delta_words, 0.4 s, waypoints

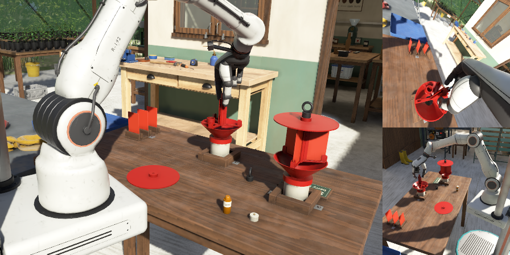R 124 297 1267, -1 100 5, -21 -5 98, 28, tips 22 33 176, 21 101 178, 9 62 105, -14 57 94, -30 55 84. Base. Camera 1392, 1 31 95, 100 -4 0

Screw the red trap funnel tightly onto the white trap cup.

R down 1 close 3t500504500i500497500m499500500l500500500 B500500500
